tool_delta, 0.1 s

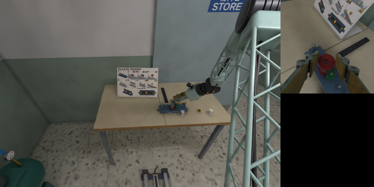R 297 733 824, -55 73 41, 59 -1 81, 53. Camera 1670, 0 63 78, 100 0 0

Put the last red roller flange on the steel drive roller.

R496500506500500500496
